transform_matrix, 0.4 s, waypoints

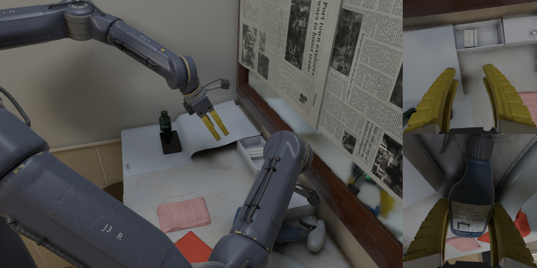R 481 -491 19, -13 13 -98, -92 -38 7, 81. L 657 -225 133, 37 -28 -88, -60 -80 0, 56. Camera -3 -722 647, 64 55 -54, 64 -77 -4
right matrix: 0.365 -0.921 -0.132 0.481 -0.915 -0.382 0.133 -0.491 -0.173 0.072 -0.982 0.019; gripper: 0.081
left matrix: 0.708 -0.600 0.373 0.657 -0.529 -0.800 -0.283 -0.225 0.469 0.003 -0.883 0.133; gripper: 0.056

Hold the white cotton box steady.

right matrix: 0.382 -0.919 -0.102 0.468 -0.916 -0.391 0.089 -0.481 -0.122 0.059 -0.991 0.038; gripper: 0.076
left matrix: 0.708 -0.600 0.373 0.657 -0.528 -0.800 -0.283 -0.225 0.469 0.003 -0.883 0.133
